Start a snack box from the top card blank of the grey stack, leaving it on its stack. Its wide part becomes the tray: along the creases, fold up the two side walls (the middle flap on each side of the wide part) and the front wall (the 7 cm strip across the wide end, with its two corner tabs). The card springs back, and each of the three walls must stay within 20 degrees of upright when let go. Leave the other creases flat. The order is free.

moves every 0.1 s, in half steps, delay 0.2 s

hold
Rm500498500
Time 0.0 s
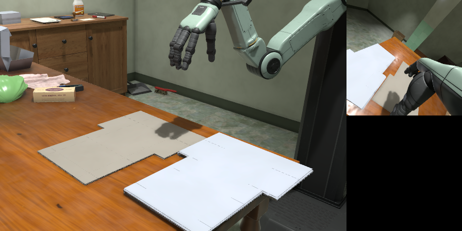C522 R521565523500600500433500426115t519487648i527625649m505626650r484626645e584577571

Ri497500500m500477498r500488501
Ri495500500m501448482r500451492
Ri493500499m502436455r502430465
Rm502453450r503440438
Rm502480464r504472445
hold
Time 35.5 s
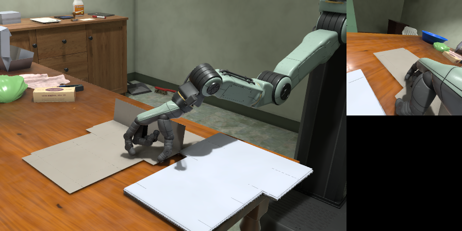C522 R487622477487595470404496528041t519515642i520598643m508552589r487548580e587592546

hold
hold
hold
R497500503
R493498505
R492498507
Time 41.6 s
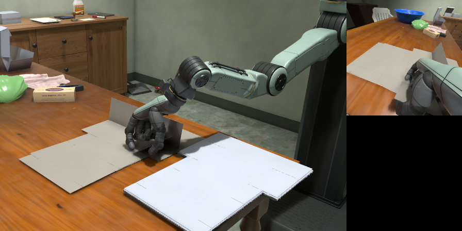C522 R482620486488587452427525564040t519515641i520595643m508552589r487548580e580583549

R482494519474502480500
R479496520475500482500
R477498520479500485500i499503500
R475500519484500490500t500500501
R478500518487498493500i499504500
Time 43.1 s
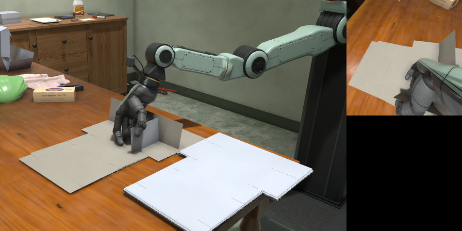C522 R472617494505566425439562549041t520515641i519597643m508552589r487548580e567571563

R480504518508500512500
R478506516512498513500
R481506512513496515500i500503500
R483506511513496515500
R486508509513496515500
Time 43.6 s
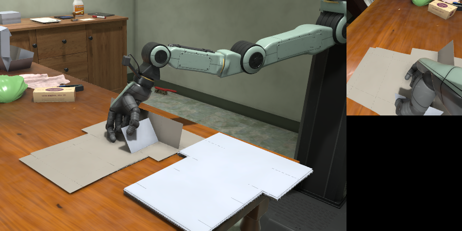C522 R465618500500572430433552553041t520515641i519598643m508552589r487548580e566571563

R486506507513496515500
R489506506513494515500
R489506504512494513500
R491506502508496510500i499503500
R495504503505498505500
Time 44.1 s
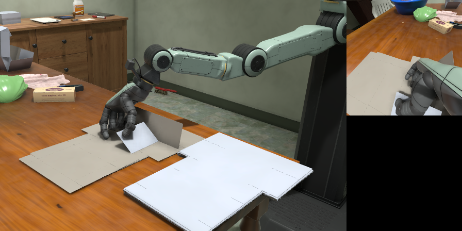C522 R461619503493579439424535554041t520515641i520598643m508552589r487548580e568574562

hold
hold
hold
R506490493
R513476486
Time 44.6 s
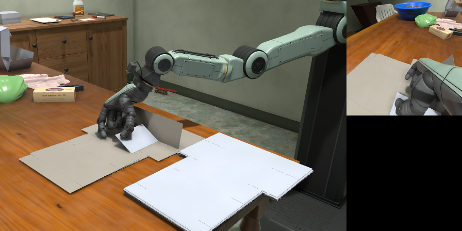C522 R460620503491581442422530554042t520515641i519598643m508552589r487548580e568575562

R518468483i500499500
R520466482i501497500
R523466478
R525468477
R525468479
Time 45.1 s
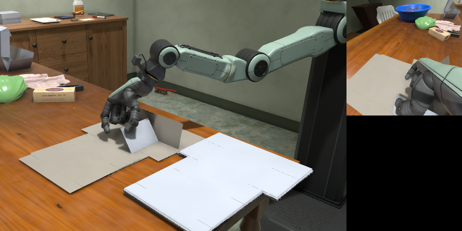C522 R465612499491581442422530555042t520515641i520598643m508552589r487548580e570577559

R520470484
R510482492
R502494498
hold
R500500500
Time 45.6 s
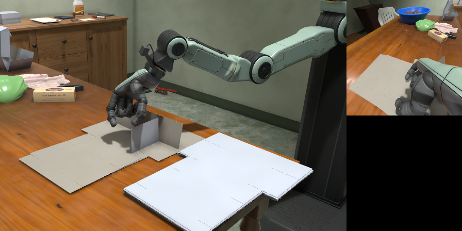C522 R469606495491581442422530555041t520515641i520598643m508552589r487548580e572577557

R500498500502498502500t500499503i500501503
R495486505509488506500t500497506i500500506
R491476512515476507500t498494506i500506506
R488476518519470508500t501491504i500510504
R489484522518470510500t501490502i500512502
R493492523518470510500t502491501
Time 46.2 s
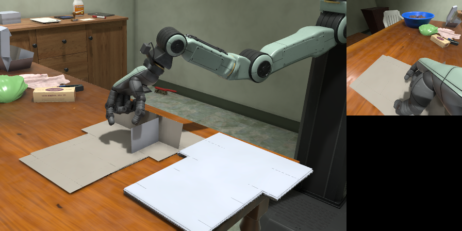C522 R468603497493584446416524548046t519511647i520600648m508552589r487548580e571576558

R495502525518470510500t502495500
R494506527518470510500t499498500
R492512529518470510500
R484520525518470510500
R481530521520470510500
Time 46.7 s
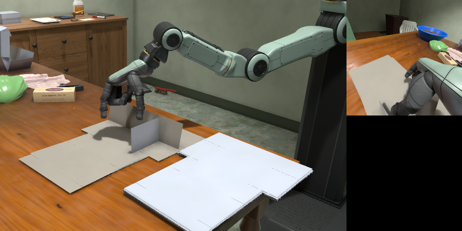C522 R466602505499593463403507522063t520500649i520612650m508552589r487548580e569577562

R480534518518472510500
R485538515518472510500
R492538510518470510500
R497538505518470510500
R501536504518470510500
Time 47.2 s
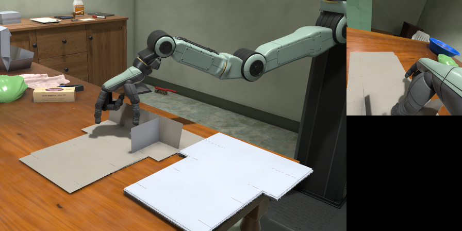C522 R462612511498598481400496493063t519500649i520612650m508552589r487548580e568578565

R505530505518474510500
R512520513511484506500
R519508518
R518502522
R514500521
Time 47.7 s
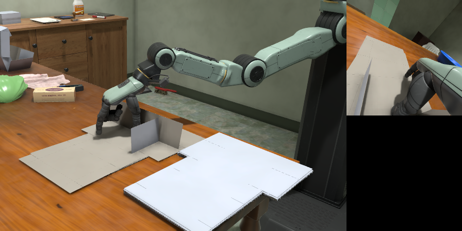C522 R462619514493600495405492471063t519500649i520612650m508552589r487548580e570584566

R517500526
R522500531
R525500536
R527500536
R524500534
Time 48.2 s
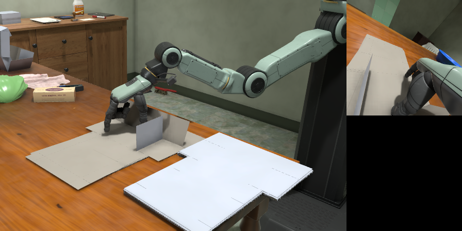C522 R468619522493600494405491470063t519500649i520612650m508552589r487548580e574598572

R520500529
R516500522
R509500514
R505502507
R502500502
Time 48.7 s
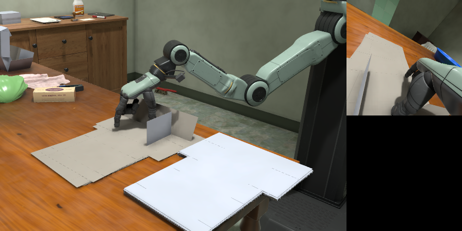C522 R474619530493600494405491471063t519500649i520612650m508552589r487548580e577604575

hold
hold
R495496493500504500500t500501500
R490494488500508498500t500504500i500497500
R490492488501516496500
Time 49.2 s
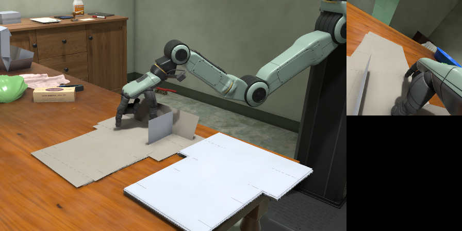C522 R474620530493600494405492470063t519500649i520612650m508552589r487548580e577604576

R491494492499524496500t500504500i500496500
R487494505499528496500t500504500
R477494520499530496500t500504500i500496500
R467494530499530496500t500504500
R462498537499532496500t500504500i500496500
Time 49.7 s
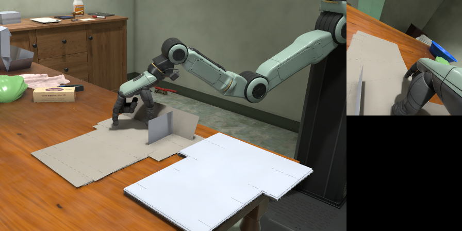C522 R472618529496600495401495488056t520505649i520608650m508552589r487548580e574599572

R454500543499532496500t500504499i500494497
R453506547501530496500t500504497
R458510542501528496500t500504494i500497496
R469512532499528496500t500504497i500498500
R484512517500524498500t500509502i500491500m500500498r500500498
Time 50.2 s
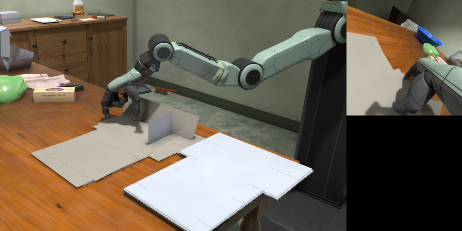C522 R459618541500600494402501521045t520512647i520600648m508552589r487548580e566583573

R495512505500518498500t500499501i500498496m500501500r500500501
R500512498t500501497i500500499r500500501
R502512498t501508494i501495500m500500499r500500499
Rt500499496i500502498m500500501r499500500
Rt499496499r499500500
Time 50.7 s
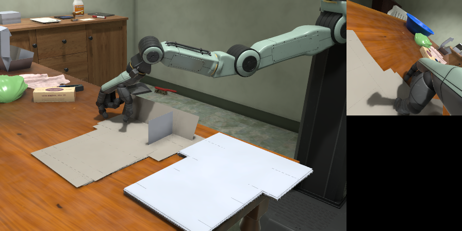C522 R456622544502600493407504536039t520516645i520595645m508553589r487548580e564576572

R500500498500502500500r500500501
hold
R500500500
hold
R500500500500500498500
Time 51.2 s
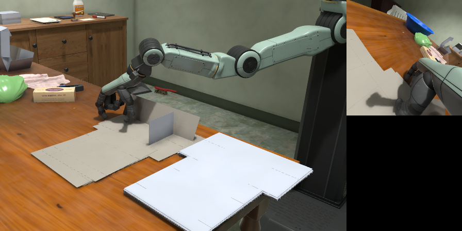C522 R456623544502600493407504537041t519515642i520597643m508553590r486548580e564577571

R502500500499498496500
R504500499
R505500497
hold
hold
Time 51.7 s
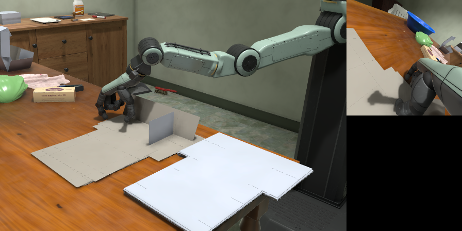C522 R457623544504600493407506536042t519515642i520597643m508553590r487548580e564576572

hold
R502498498
R505498497
R505500495
R505500495502500502500
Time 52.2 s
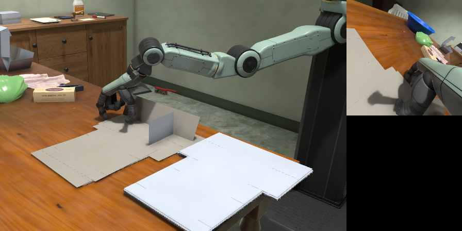C522 R457623543504600493407506536042t519515642i520597643m508553590r487548580e564576571

R505500495501502504500
R505502495501500504500
R505500497503500505500
R504500499505500505500
R503498497507500508500
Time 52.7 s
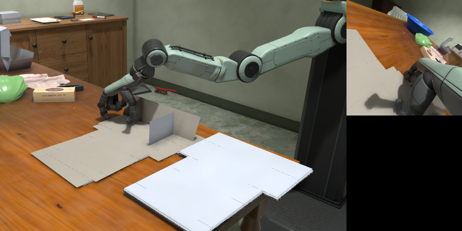C522 R459623542500600495407502537041t519515642i520598643m508553590r487548580e567582570

R503498495508500510500
R505496495510500512500t501500500
R507494495509500514500i499500501
R505498497506500509500
hold
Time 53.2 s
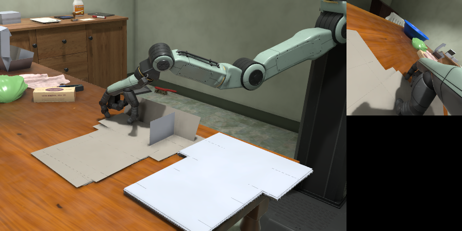C522 R460621541490599502407490536041t519515642i520598643m508553590r487548580e571589568

Ri500499500
hold
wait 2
R502498498506500509500
R507494495511500517500
R510492492514500521500t499500500
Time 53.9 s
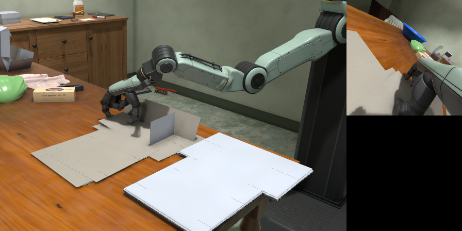C522 R460621541489599503408488536041t520515642i519598644m508553590r487548580e571590568

R510494492515500524500
R510494492515498524500
R510494492515498524500
R510494492515500524500
R510494490513498525500
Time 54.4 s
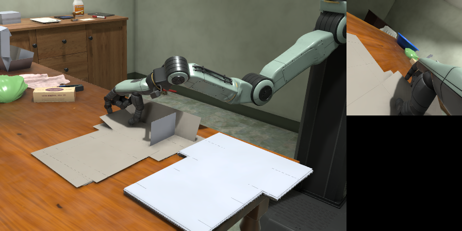C522 R461619540468593516412464532041t519515642i519597644m508553590r487548580e581603565

R512494490513498525500i501500499
R510496492512500521500
R500498498502500502500
R493500505490500481500t501500500
R488502510483502472500
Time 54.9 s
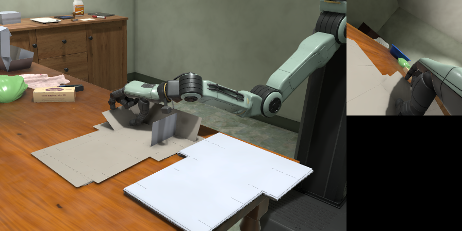C522 R463617538450583526421444526041t519515642i520597643m508553590r487548580e587610564

R488502510482502470500
R490500508483500472500
R488500510485500474500
R485500513488500479500
R485500513490500481500
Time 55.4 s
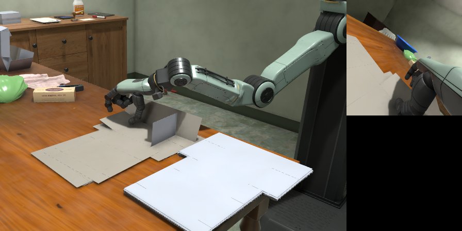C522 R461618540471595514411468533041t520515642i520598643m508553590r487548580e578600565

R483504513486500481500
R483504513482500478500
R487506512480500477500
R492508507482500478500
R497504503489500485500
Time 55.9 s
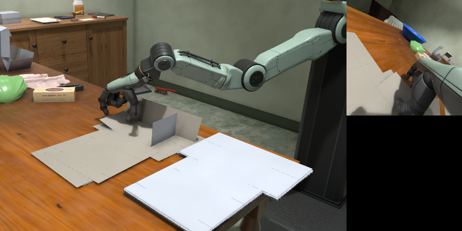C522 R457620543493600500407494536041t520515642i520598643m508553590r487548580e567583570

hold
hold
hold
R504506493502500502500
R507508485503502503500
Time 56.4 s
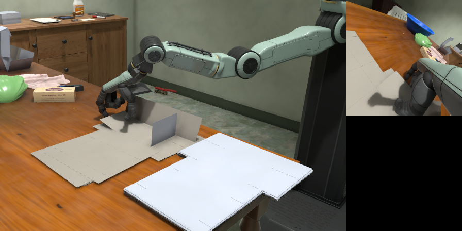C522 R457621543502600493407505536041t520515642i520598643m508553590r487548580e565578572

R508508483505502503500
R507504487505500505500
R506502491505500507500
R506500493506500509500t499500500
R508498491510500510500
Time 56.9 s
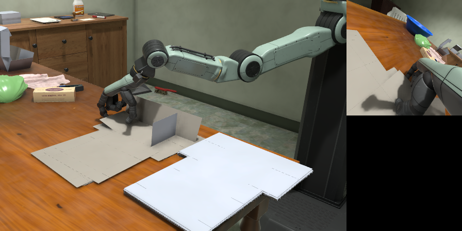C522 R459622540499600496407501537041t520515642i520598643m508553590r487548580e567580569

R508498491514500511500
R508496490517500518500t500499500
R510492490518502522500
R513492486522504523500
R513492486522506523500
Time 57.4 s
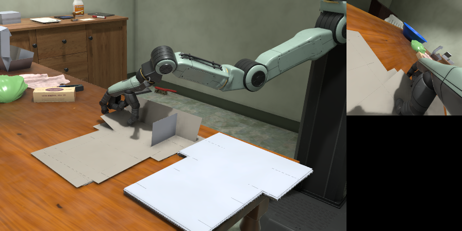C522 R460621538485599508408483536041t519515642i520598643m508553590r487548580e574591564

R514494484521508525500
R516494483519508525500
R518494481518508520500
R516496481515508517500
R511498488510504510500
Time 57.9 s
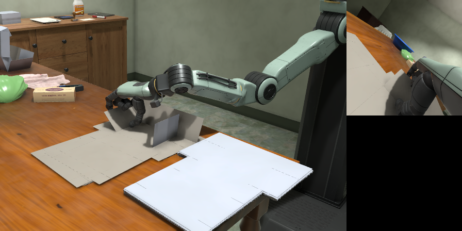C522 R463618535467591526416459536041t519515642i520598643m508553590r487548580e580597559

hold
R500500500
hold
R500500498500500502500
R508498491504502509500
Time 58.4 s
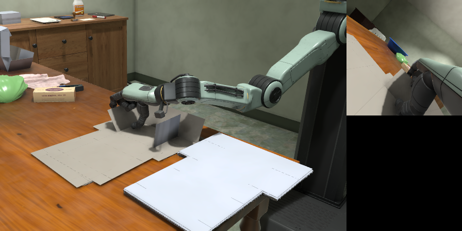C522 R465617533461586534421450536041t519515642i520598643m508553590r487548580e583598556

R517498485511502517500
R520498482511502517500
R520498482508502512500
R520500482505502507500
R520500484503500507500
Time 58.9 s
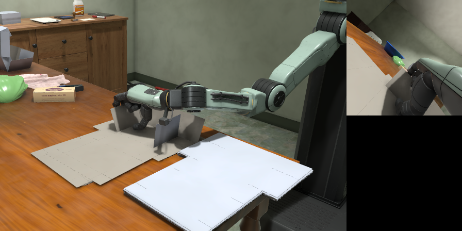C522 R467617531453579539427441534041t519515642i520598643m508553590r487548580e586601554

R522500484503498507500
R522500484503496507500
R521500486503490507500
R523500487499482506500
R524502491496476501500
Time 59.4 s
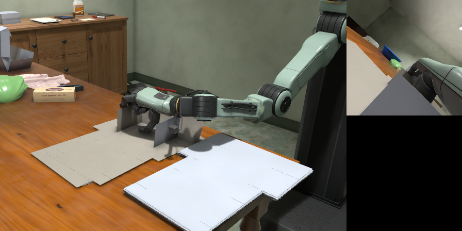C522 R473616526447575540431435531041t519515642i520598643m508553590r487548580e591606552

R524502493493472496500
R523502497490470492500
R521504498487472485500
R519504498486474479500
R515504497487476475500
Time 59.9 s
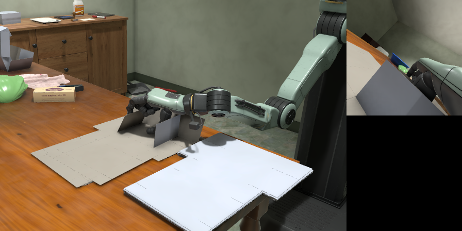C522 R479617523441577523425437518041t519515642i520598643m508553590r487548580e600620560

R513504497487478473500
R511506498488482471500
R506508499488486469500t500498500
R504508501492490472500
R502504500495496485500
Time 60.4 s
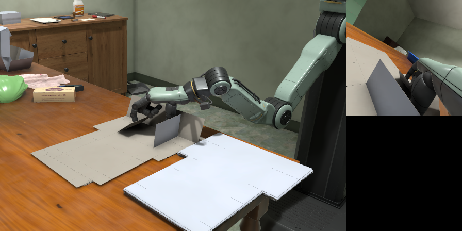C522 R484618521458591501409458506041t519516642i520598643m508553590r487548580e597621566

hold
R500502500500500498500
R500502500
hold
R500498500
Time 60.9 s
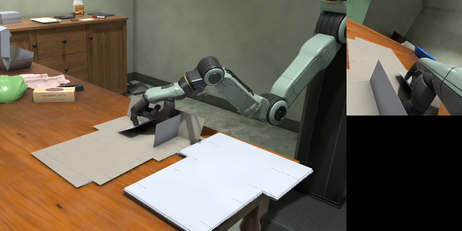C522 R486620521471596496404471503041t519515641i520598643m508553590r487548580e593618567

R495488503t500498501
R488478508
R485470513t500501500
R482466517
R477466520
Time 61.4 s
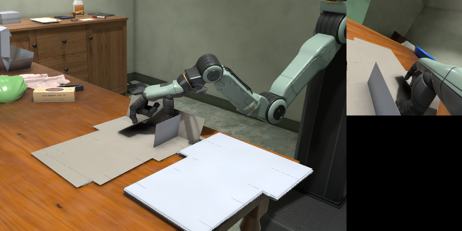C522 R484617521471596496404471503043t519513642i520598643m508553590r487548580e592617567

R475468521
R475468519
R480462518
R493456513500498502500
R510452512500496502500
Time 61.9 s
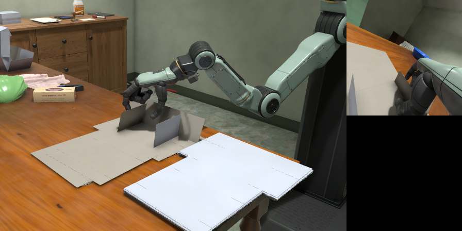C522 R478607527471596496404471503041t520515642i520598643m508553590r487548580e584610568

R532460521500494500500
R553474532500490498500
R562492536500488500500
R560508533500488500500
R546526522500490498500
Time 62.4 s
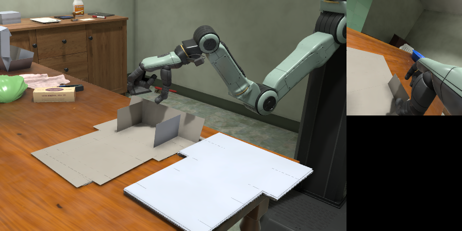C522 R485597533470595494405470497041t520515642i520598643m508553590r487548580e586614571

R530538511500492498500
R513542499500494498500
R500536492
R495522493
hold
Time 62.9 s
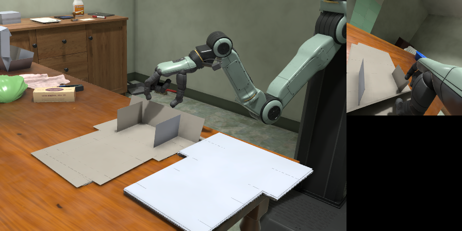C522 R494605537471595492405470490041t519515642i520598643m508553590r487548580e592622576

hold
hold
R496500491
R489502483
R487498483
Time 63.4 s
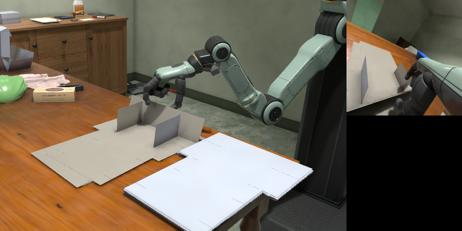C522 R494607536471595492405471490041t519515642i520598643m508553590r487548580e593622576

R487492485
R488490487
R489492485
R488492487
R492496490
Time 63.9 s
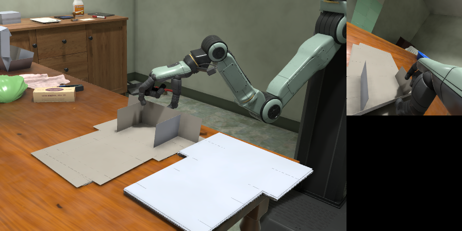C522 R490606532472596492405471490041t519515642i520598643m508553590r487548580e590619573

R498498498
R505500505
R508502510
R510502512
R513504515
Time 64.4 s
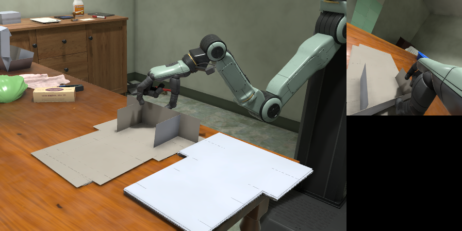C522 R490605531471595492405471490041t519515642i520598643m508553590r487548580e590618572

R515506515
R508504510
R501500504
hold
hold
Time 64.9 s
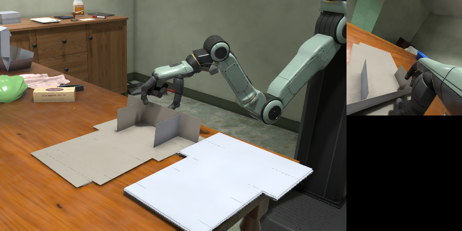C522 R492606534471595491405470490041t519515642i520598643m508553590r487548580e592621574

R502482500t500499502i500501502
R502462500i500501503
R502452502t500497505i500501506
R503450505i500501502
R507446506t498497504i500504504
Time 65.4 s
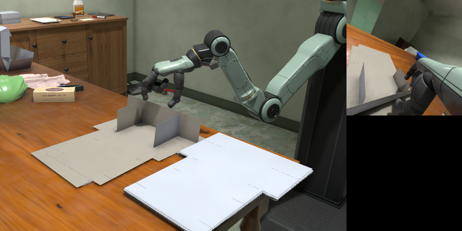C522 R492601534471595491405470490043t519514644i520599645m508553590r487548580e590619574

R511440504t500499501i499501501
R517434506t502497501i500504502
R523432505t502499501i500500501
R527432506t500496501i500504501
R529434506t499500500i500499500
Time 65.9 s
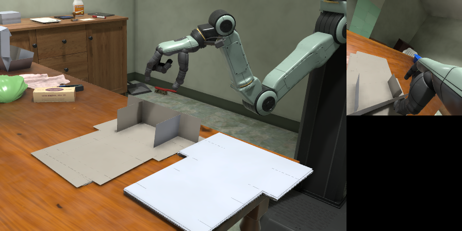C522 R496584536471595491405470490049t520510648i519603650m508553590r487548580e584611571

R532440505t499497500i500503500
R532446503t500499500i500501500
R535448501t500495500i500505500
R533454501t500493500i500507500
R520472502t500490500i500510500
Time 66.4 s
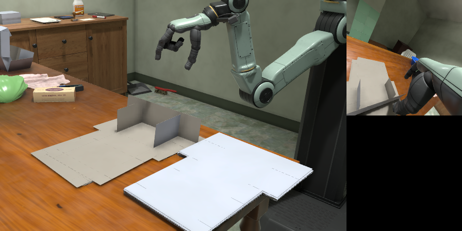C522 R505566537471595491405470490054t519506649i519606650m508553590r487548580e579600565

Rt500489500i500511500
Rt500490500
Rt500491499i500508498
hold
hold
